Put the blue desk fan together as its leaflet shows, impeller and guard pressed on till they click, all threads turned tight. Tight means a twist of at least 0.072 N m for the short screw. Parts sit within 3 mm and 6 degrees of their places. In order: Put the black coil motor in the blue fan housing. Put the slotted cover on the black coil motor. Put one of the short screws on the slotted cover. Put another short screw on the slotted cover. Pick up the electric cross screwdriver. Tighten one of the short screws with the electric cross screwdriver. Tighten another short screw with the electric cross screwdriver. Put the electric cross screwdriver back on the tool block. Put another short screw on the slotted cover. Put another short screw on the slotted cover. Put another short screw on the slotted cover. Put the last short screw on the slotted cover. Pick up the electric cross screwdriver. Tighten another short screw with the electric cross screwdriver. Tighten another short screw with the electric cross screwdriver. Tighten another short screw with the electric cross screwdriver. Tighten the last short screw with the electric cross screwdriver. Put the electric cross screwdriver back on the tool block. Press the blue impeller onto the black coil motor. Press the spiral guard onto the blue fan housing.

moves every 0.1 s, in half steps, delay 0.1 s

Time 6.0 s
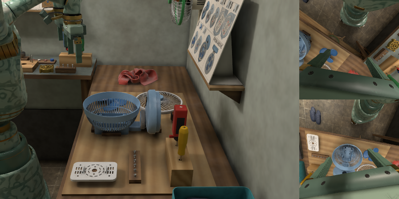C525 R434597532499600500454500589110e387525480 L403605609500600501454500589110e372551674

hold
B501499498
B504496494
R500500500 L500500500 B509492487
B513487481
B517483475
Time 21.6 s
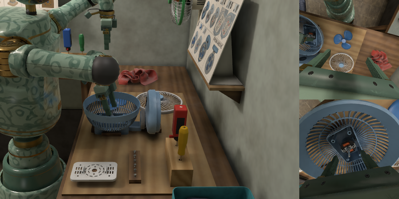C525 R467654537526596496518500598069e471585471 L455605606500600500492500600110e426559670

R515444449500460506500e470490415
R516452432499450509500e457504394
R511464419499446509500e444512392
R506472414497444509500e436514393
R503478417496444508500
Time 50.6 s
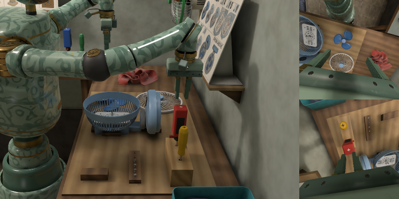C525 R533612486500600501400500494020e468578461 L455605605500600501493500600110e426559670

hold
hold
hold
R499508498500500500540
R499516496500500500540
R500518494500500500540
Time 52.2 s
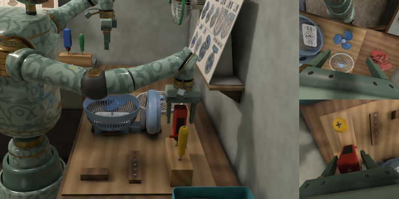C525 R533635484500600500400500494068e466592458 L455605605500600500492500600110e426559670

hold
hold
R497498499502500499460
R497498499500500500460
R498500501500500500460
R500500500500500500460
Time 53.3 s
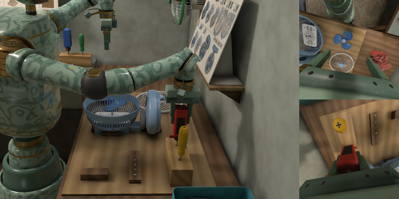C525 R533635484499600500400499494042e467592458 L455605605500600500492500600110e426559670

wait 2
R500468500
R500434500
R498412501
R498404501
R498394501
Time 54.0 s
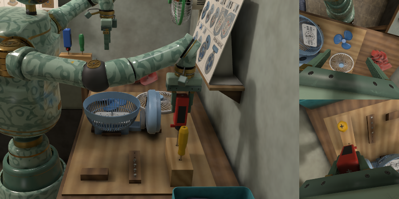C525 R533624484499600501400499494042e467585459 L455605605500600500492500600110e426559670

R492392507
R468406525
R443428544
R424458556
R413482564503500501500
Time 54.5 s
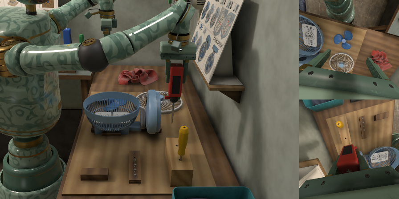C525 R527600489500600500400500494042e466570459 L455605605500600500493500600110e426559670

R408496568
R406500568
R406500568
R407502570
R409510569
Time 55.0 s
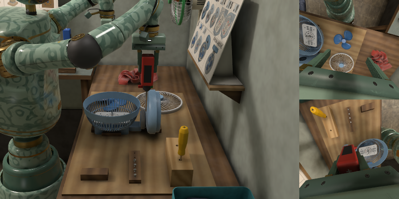C525 R501598508500600500400500494042e461565452 L455605605500600500492500600110e426559670

R411520569
R412534566501500504500e511510515 Le500500500
R415544563
R424552556
R432552549
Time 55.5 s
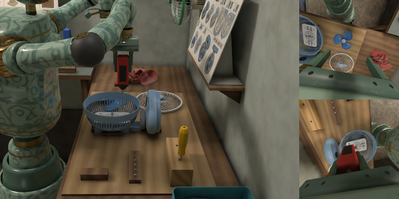C525 R478606525499600500400499494042e463565455 L455605605500600500492500600110e426559670

R449548538
R468540523
R485524511
hold
hold
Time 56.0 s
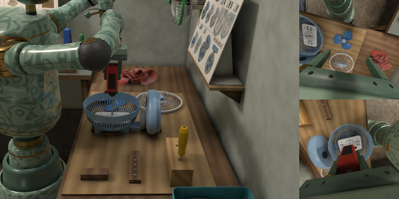C525 R469617531498600500400498494042e466570460 L455605605500600500493500600110e426559670

hold
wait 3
R496508501
R495518504
R497520503
R498516501
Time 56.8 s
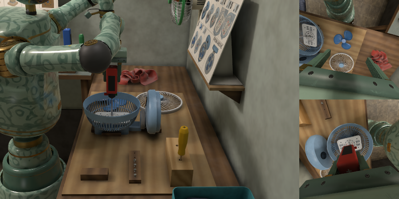C525 R468619532498600501400498494042e466571460 L455605605500600500492500600110e426559670

R497514499
R497518499
hold
R500518500
hold
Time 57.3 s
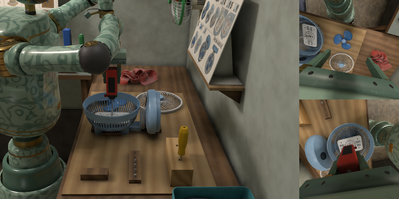C525 R468620532499600500400499494042e466572460 L455605605500600500492500600110e426559670

R498520501
hold
hold
hold
hold
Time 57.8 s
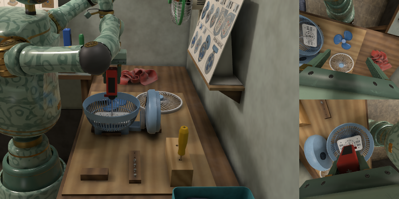C525 R469621532499600500400499494042e466573460 L455605605500600500493500600110e426559670

hold
hold
R502520499
hold
hold
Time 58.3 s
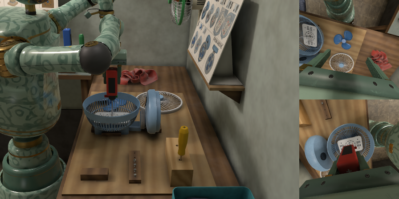C525 R468621532499600499400499494042e467573460 L455605605500600501493500600110e426559670

hold
hold
hold
hold
R501518502
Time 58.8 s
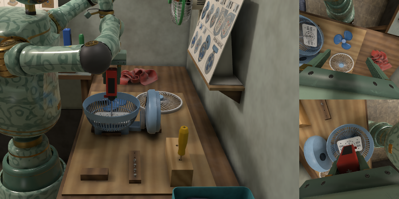C525 R468621532498600499400498494042e467572460 L455605605500600501493500600110e426559670

R502518499
hold
hold
R501518502504500501500
hold
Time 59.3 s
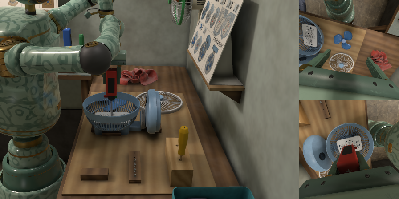C525 R468621532498600501400498494042e467573460 L455605606500600500492500600110e426559670

hold
hold
hold
hold
hold
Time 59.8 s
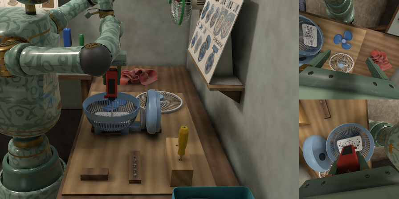C525 R468622532498600500400498493042e467574460 L455604605500600500492500600110e426559670

hold
hold
hold
R500512500
hold
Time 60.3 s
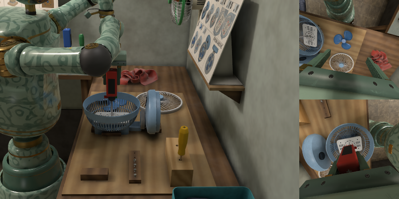C525 R468622532498600501400498491042e467574460 L455604605500600500492500600110e426559670

hold
R500506500500502500500
R500500500500498500500
R500498500500488500500
R500498500500476500500
R500492500502478499500
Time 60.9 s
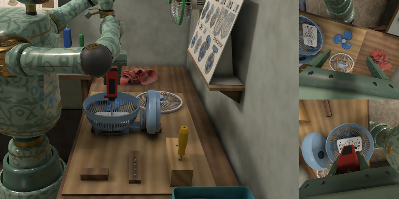C525 R468622532498600500401498488042e467574460 L455605606500600500492500600110e426559670

R498482501502488499500
R498482501
hold
hold
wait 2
R500474500500502500500e499488503
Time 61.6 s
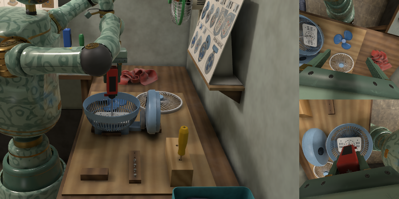C525 R468620532498600501403498477042e467574460 L455605605500600500492500600110e426559670

R499448503498504501500
R498440520498510501500
R495450537499514498500
R495490542499514498500
R494532533500512500500
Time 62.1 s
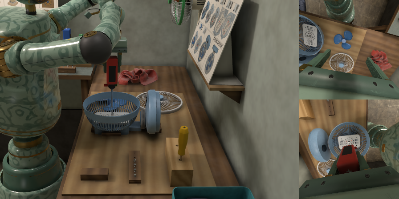C525 R468610535498600500402498482042e466565464 L455604605500600501492499600110e426558670

R497546522500510500500
R498538513
R497520505
R498504501
hold
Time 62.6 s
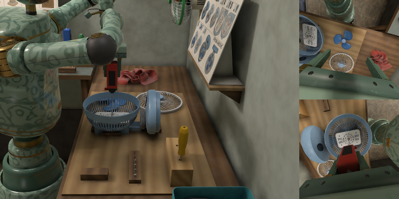C525 R467618542498600500400498491042e469569470 L455605605500600500493500600110e426559670

hold
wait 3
R499506503
R499514503
R499516503
R498514501
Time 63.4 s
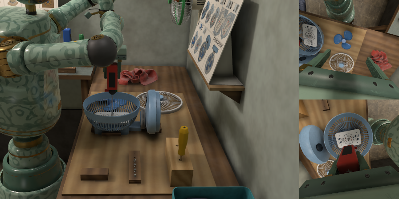C525 R468620542498600500400498491042e469570470 L455605606500600500492500600110e426559670

R498512501
R498514501
R498516501
R500516500503502501500
hold
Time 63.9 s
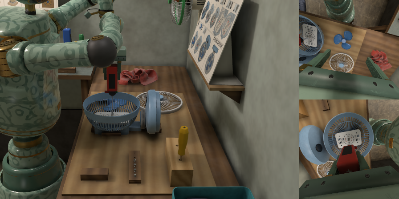C525 R467621542499600499400499491042e469571470 L455605605500600500492500600110e426558670

hold
R498516501
hold
hold
hold
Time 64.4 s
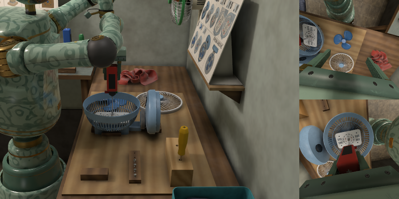C525 R467621542499600499400499492042e469571470 L455605605500600500492500600110e426559670

R500516500
hold
hold
hold
R499516503
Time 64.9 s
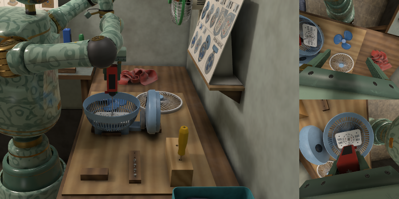C525 R467621542499600499400499491042e469571470 L455605605500600500492500600110e426559670

hold
hold
R500516500
hold
hold
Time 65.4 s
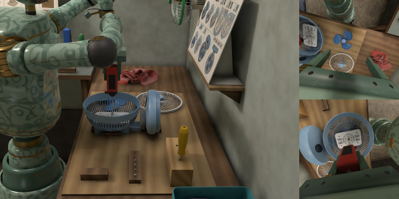C525 R467622542499600499400499492042e469571470 L455605605500600500492500600110e426559670

hold
hold
hold
hold
hold
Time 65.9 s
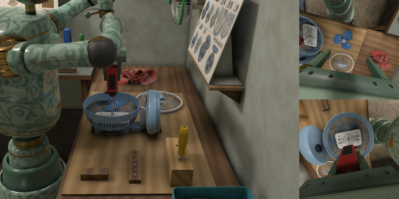C525 R467622542499600499400499491042e469571470 L455605605500600500492500600110e426559670

hold
hold
hold
hold
hold
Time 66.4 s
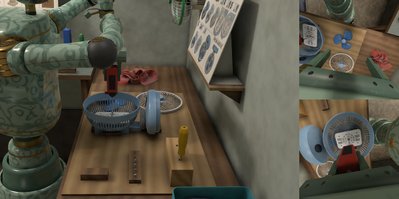C525 R467622542499600500400499491042e469572470 L455605605500600500492500600110e426559670

hold
hold
hold
hold
R498506501503502501500
R498500501503496501500e501512497
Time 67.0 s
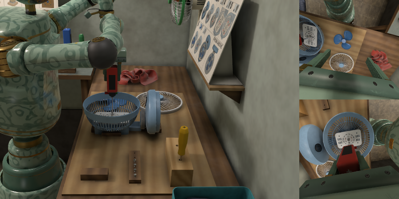C525 R467622542499600500401499490042e470572470 L455605605500600500492500600110e426559670

R498498501503484501500e502516499
R498496501503476501500
R498488501503482501500
R498482501501490502500
R498486501
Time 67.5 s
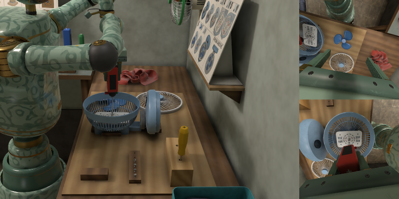C525 R467621542499600500403499476042e470574470 L455605605500600500492500600110e425558670

R498494501500500500500
hold
hold
hold
R500466500
R501434497
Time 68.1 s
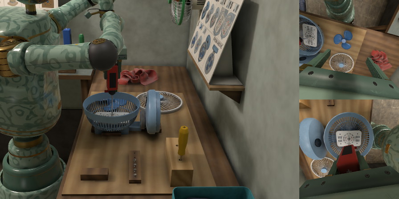C525 R467619542498600500403498475042e470573470 L455605605500600500492500600110e425558670

R509418489499502498500
R524422476
R550444454500504500500
R571474435500506500500e489508453
R581494425500506500500
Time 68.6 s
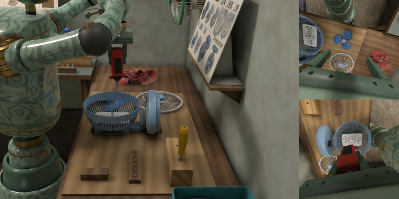C525 R473602537499600500403499476042e466561466 L455605606500600500492500600110e425558670

R583498425500506500500
R581498425499506498500
R578498424499506498500
R580500424499506498500
R581504425500506500500
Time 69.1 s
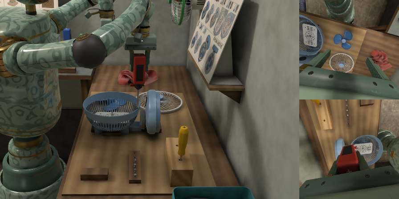C525 R497601515498600501402499482042e463566455 L455605605500600500492500600110e425559670

R582510427
R581516425499506498500
R578526429
R575534432499506498500
R569540435497506499500e515542520
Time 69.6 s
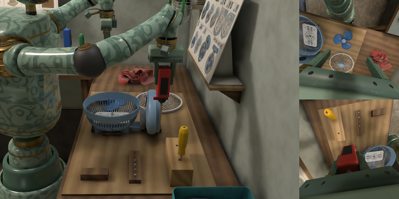C525 R517605498498600502401499486042e464572454 L455605605500600500492500600110e425559670

R563542442497504499500e517542528
R547538457e512530524
R531530471499502498500e507518515
R515516487
hold
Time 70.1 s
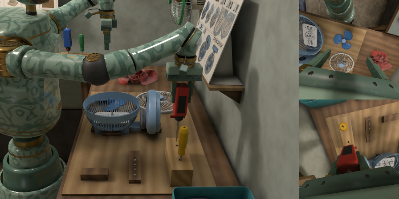C525 R532615484499600502401499490042e467581460 L455605605500600501493499600110e426559670

hold
hold
hold
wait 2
R499506503
R499516503
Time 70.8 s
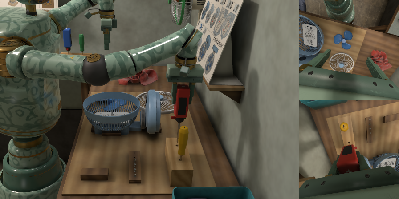C525 R533617484499600501400499490042e468581460 L455605605500600500492500600110e426559670

R499520503
R498522501
R498532501
R496542501
R498558501
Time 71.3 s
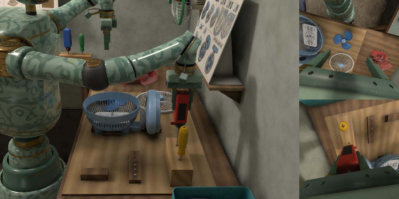C525 R533622484499600501400500490041e467585459 L455605605500600500493500600110e426559670

R500578500
R502552499
R496522501
R496506501
hold
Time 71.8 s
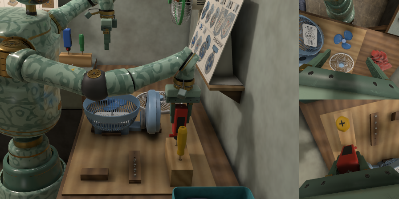C525 R532635484499600501400500490042e467592458 L455604605500600500492500600110e426559670

hold
hold
hold
hold
R498496501
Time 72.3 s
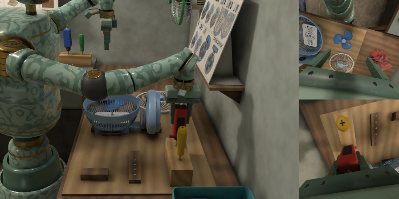C525 R533635484499600501400499490042e467592458 L455605605500600500492500600110e426559670

hold
R496496501
hold
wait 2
R498498501500500500524
hold
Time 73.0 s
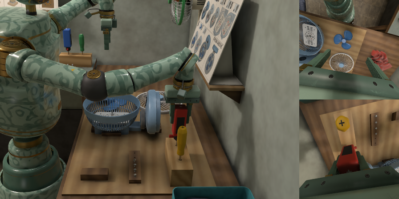C525 R532635484499600501400500490042e466592457 L455605605500600500492500600110e426559670

hold
hold
hold
hold
hold
R500468500
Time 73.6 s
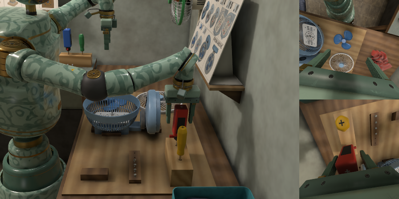C525 R532635484499600501400500490066e466592458 L455605605500600500492500600110e426559670

R500436500
R498416501
R496414499
R484412497
R468418493500502500500
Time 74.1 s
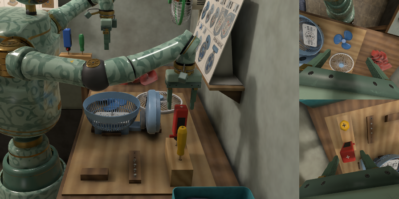C525 R532619484500600501400500490066e467583459 L455605606500600500492500600110e426559670

R436444485
R408478477500504500500
R399514474
R405542478501504502500
R424570485
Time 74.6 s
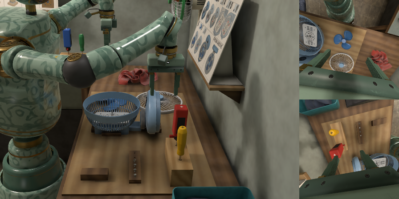C525 R517608481501600500400501492066e457577442 L455605605500600500493500600110e426559670

R444592489
R461604490501502502500
R470606493
R475606493
R475606495
